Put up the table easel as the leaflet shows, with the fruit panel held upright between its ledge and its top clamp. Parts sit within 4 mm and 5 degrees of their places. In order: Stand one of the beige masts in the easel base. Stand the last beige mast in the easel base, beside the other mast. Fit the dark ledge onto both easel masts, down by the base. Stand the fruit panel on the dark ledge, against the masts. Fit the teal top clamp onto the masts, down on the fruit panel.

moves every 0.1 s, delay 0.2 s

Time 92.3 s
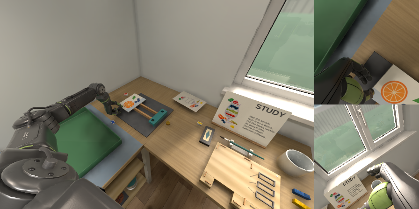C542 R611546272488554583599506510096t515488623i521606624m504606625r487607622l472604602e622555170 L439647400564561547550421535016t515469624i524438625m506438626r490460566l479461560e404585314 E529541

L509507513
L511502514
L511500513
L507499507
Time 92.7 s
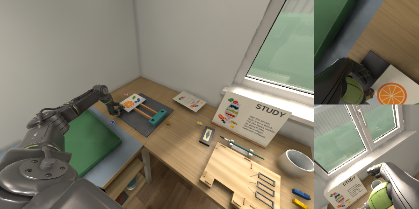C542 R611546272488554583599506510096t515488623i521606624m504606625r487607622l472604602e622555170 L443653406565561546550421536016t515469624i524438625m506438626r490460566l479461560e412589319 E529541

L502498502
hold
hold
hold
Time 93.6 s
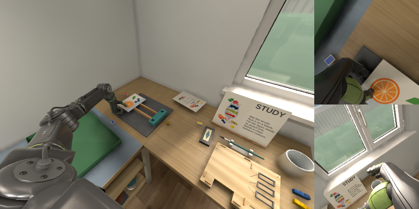C542 R611546272488554583599506510096t515488623i521606624m504606625r487607622l472604602e622555170 L444653408564561546550421536017t515469624i524438625m506438626r490460566l479461560e415589320 E529541

hold
Lt500495500i500505500m500506500
hold
Lt500495500i500505500
Lt500496500i500506500m500506500
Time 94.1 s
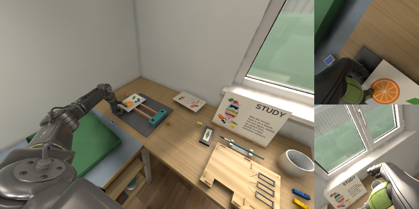C542 R611546272488554583599506510096t515488623i521606624m504606625r487607622l472604602e622555170 L444653408564561546550421536010t515466624i524441626m506442626r490460566l479461560e415589320 E529541

Lt500496500i500506500m500506500
Lt500501500i500501500
Lt501491497i499504498m500502498r500500499l500500499
Lt502482493i498507496m500504496r500500497l500500497
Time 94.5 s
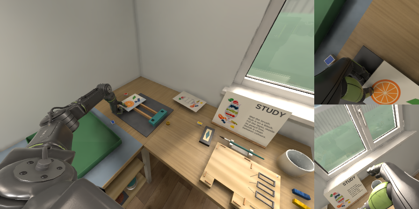C542 R611546272488554583599506510096t515488623i521606624m504606625r487607622l472604602e622555170 L444653408564561546550421536006t515466625i524444626m506447626r490460566l479461560e415589321 E529541

Lt503475490i497510495m500507494l501500497
Lt502478491i498509496m499508495r500500497
L499497499501500498500i498510496m499509495r500500497l501499497
L499495498503500496500t502480492
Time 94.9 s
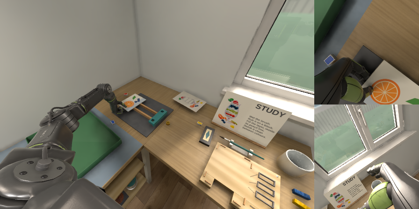C542 R611546272488554583599506510096t515488623i521606624m504606625r487607622l472604602e622555170 L444653408565561546549421535002t515462624i524445625m506446625r490460563l479461557e415589320 E529541

L499493498505500494500r500500497
L499491498506500491500i498509497r500500497l500500498
L498490498507500490500
L499490498508500490500
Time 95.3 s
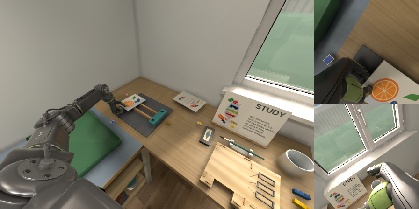C542 R611546272488554583599506510096t515488623i521606624m504606625r487607622l472604602e622555170 L444650408571550550540413530000t515461623i524446625m506447624r490460559l479460554e410589317 E529541

L499490499508500490500r500499498l500499498
L500490499508500489500
L500489499508500489500
L499490498508501489500
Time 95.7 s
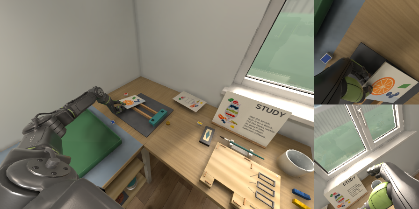C542 R611546272488554583599506510096t515488623i521606624m504606625r487607622l472604602e622555170 L444646408577532555526405519000t515461624i524447625m506448624r490459557l478459552e405590312 E529541

L499490498508501490500m500506498r499498499l500499499
L500490499508500490500
L500489499508500490500
L500490499508500490500
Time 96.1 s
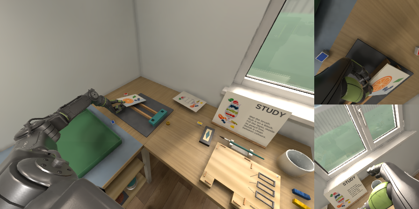C542 R611546272488554583599506510096t515488623i521606624m504606625r487607622l472604602e622555170 L444641408581514558511401508000t515461624i524447625m507448624r490458556l478458551e402592308 E529541

L500490499507501492500
L501489500506502497500
L503483501507503501500
L505476503510504505500
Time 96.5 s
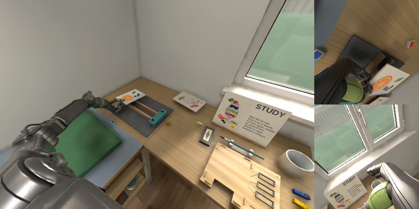C542 R611546272488554583599506510096t515488623i521606624m504606625r487607622l472604602e622555170 L444637408582502557503400498000t515461624i524447625m507448624r490458556l478458551e401594305 E529541

L507470504512506507500
L510466504514508508500e494486503
L511464503514508508500
L512464502515508508500
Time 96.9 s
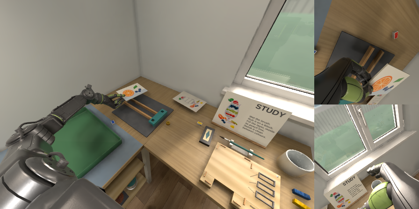C542 R611546272488554583599506510096t515488623i521606624m504606625r487607622l472604602e622555170 L448624410587500549512403480000t515461624i524447625m507448624r490458556l478458551e399590306 E529541

L511465500515508508500
L510465498515508507500
L510466495515508507500
L509466493515508507500
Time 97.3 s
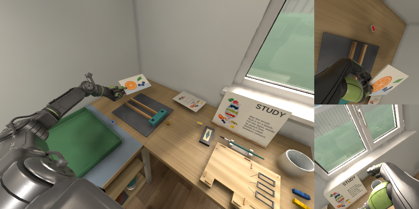C542 R611546272488554583599506510096t515488623i521606624m504606625r487607622l472604602e622555170 L453610410593501538518411457000t515461624i524447625m507448624r490458556l478458551e396585306 E529541

L509466492515508507500
L509466491515508507500
L509467490515508508500
L509467489516508508500
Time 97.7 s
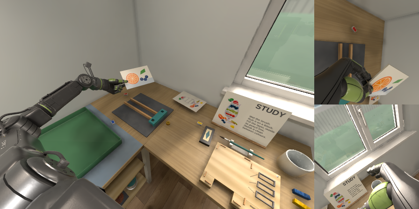C542 R611546272488554583599506510096t515488623i521606624m504606625r487607622l472604602e622555170 L456597407596504528521423439000t515461624i524447625m507448624r490458556l478458551e393580304 E529541

L510467488516508507500
L511467488515508507500
L511466488515507507500e495487497
L512466488515507507500
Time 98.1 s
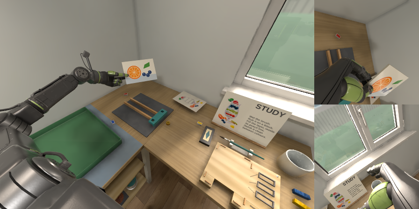C542 R611546272488554583599506510096t515488623i521606624m504606625r487607622l472604602e622555170 L461582401598510517520444419000t515461624i524447625m507448624r490458556l478458551e391575303 E529541

L513465488515507508500
L514465489515507508500
L514465490515507507500
L513469491513506506500
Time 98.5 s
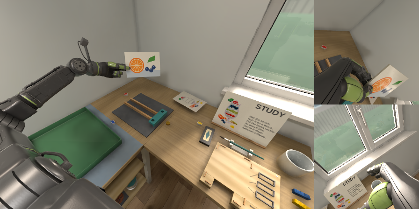C542 R611546272488554583599506510096t515488623i521606624m504606625r487607622l472604602e622555170 L466570397598518511517463409000t515461624i524447625m507448624r490458556l478458551e390570302 E529541

L511474492510504506500
L507480495508503504500e502496504
L504487497505502502500e504506505
L502494498e503508503
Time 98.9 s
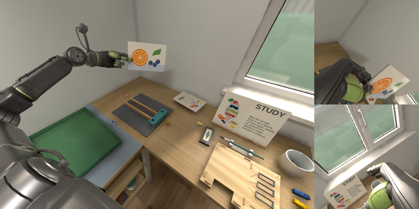C542 R611546272488554583599506510096t515488623i521606624m504606625r487607622l472604602e622555170 L470558394597524508512481403000t515461624i524447625m507448624r490458556l478458551e390566304 E529541

Le501502501
Lt502480492m499505498r500499500
hold
L501499499500500500500 B498501502
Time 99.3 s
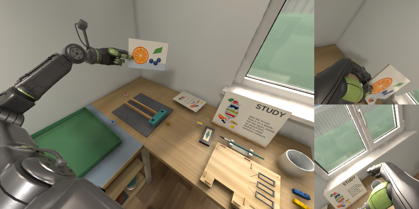C542 R611546272488554583599506510096t515488623i521606624m504606625r487607622l472604602e622555170 L471558394597525507512481403000t515461624i524447625m506447624r490457556l478458551e390568304 E529541

B492504508
B484509518
B475513528
L493498496 B467517537
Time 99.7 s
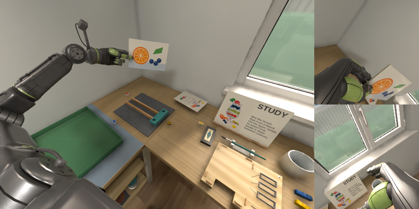C542 R610547272488554583599507510096t515488623i521606624m504606625r487607622l472604602e620555168 L470558394596525507512481403000t515460623i524446625m506447625r490457556l478458551e391567305 E529541

B459520544
B453523551
B448526557
B443528563
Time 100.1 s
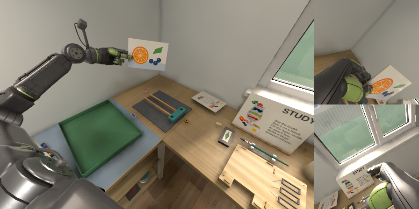C542 R610546272488554583599506510096t515488623i521606624m504606625r487607622l472604602e623555168 L470558394597525507512481403000t515460623i524446625m506447625r490457556l478458551e394567307 E529541

B439529567
B437529568
B436529569
B437529568
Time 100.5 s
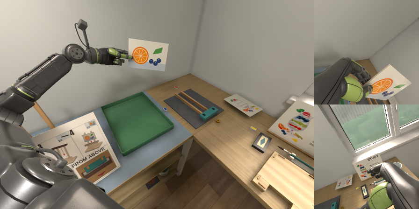C542 R611546272488554583599506510096t515488623i521606624m504606625r487607622l472604602e624555168 L470558394597525507512481403000t515460623i524446625m506447625r490457556l478458551e396567308 E529541

B439529567
B442528563
B446526559
B452523553
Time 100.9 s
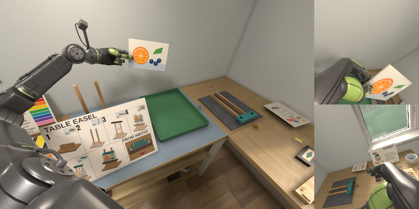C542 R611546272488554583599506510096t515488623i521606624m504606625r487607622l472604602e622555170 L471558394597525507512481403000t515460623i524446625m506447625r490457556l478458551e391567304 E529541

B458520546
B466517538
B474514530
B482510521
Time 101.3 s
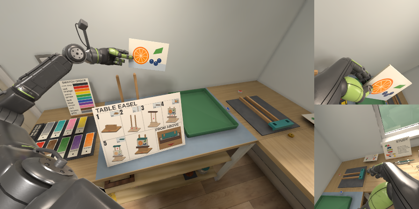C542 R611546272489554583599506510096t515488623i521606624m504606625r487607622l472604602e623555170 L471558394597525507512481403000t515460623i524446625m506447625r490457556l478458551e392567305 E529541

B490505511
hold
hold
hold
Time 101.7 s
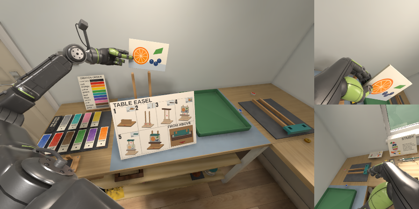C542 R611546273489554583599506510096t515488623i521606624m504606625r487607622l472604602e623555170 L471558394597525507512481403000t515460623i524446625m506447625r490457556l478458551e392567305 E529541

hold
hold
hold
hold
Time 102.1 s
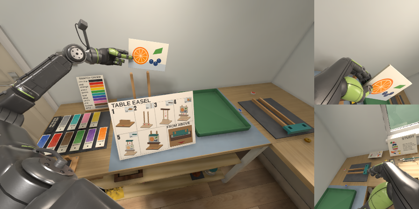C542 R611546272488554583599506510096t515488623i521606624m504606625r487607622l472604602e622555170 L471558394597525507512481403000t515460623i524446625m506447625r490457556l478458551e390568304 E529541

hold
hold
L499508502
L496518505
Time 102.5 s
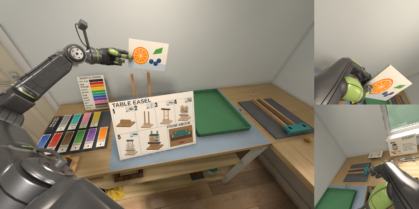C542 R611546272488554583599506510096t515488623i521606624m504606625r487607622l472604602e622555170 L471558394597525507512481403000t515460623i524446625m506447625r490457556l478458551e390568304 E529541

L493529508
L491535509500501500500
L489542508
L486545506
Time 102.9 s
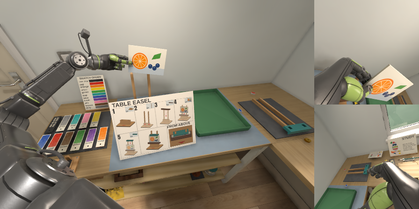C542 R611546272488554583599506510096t515488623i521606624m504606625r487607622l472604602e622555170 L468570397597525507512481403000t515460623i524446625m506446625r490457556l478458551e392575304 E529541

L483547503m499507496
L483546501
L485546501e507526491
L488545502
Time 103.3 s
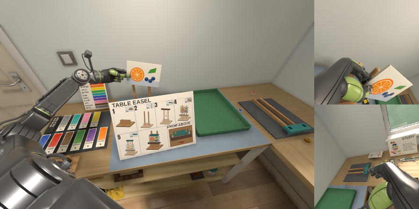C542 R611546272488554583599506510096t515488623i521606624m504606625r487607622l472604602e622555170 L461590399597525506512481403000t515460623i524446625m506447625r490457556l478458551e395589301 E529541

L494541505
L500535507
L503525508501499500500
L503517507
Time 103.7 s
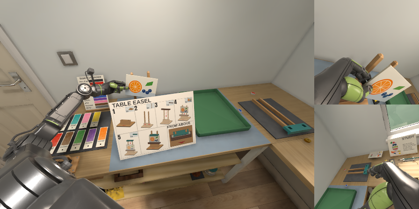C542 R611546272488554583599506510096t515488623i521606624m504606625r487607622l472604602e622555170 L458608401597525506511481403000t515460623i524446625m505446625r490457556l478458551e400599300 E529541

L502508503
hold
hold
hold
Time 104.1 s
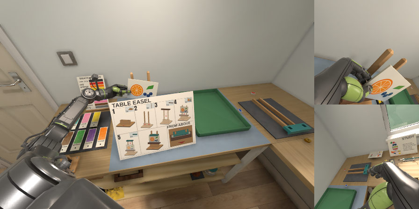C542 R611546272488554583599506510096t515488623i521606624m504606625r487607622l472604602e622555170 L459613403597525507512481403000t515460623i524446625m505446625r490457556l478458551e403602301 E529541

hold
hold
L499498502500497500500
L499498504501494501500
L498498506502492502500
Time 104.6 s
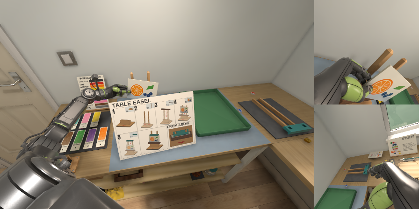C542 R611546272488554583599506510096t515488623i521606624m504606625r487607622l472604602e622555170 L459613403596525509514481403000t515460623i524446625m505446625r490457556l478458551e403602301 E529541

L499498506502490502500
L499498507502490502500
L499499505502492502500
L499504504502495501500
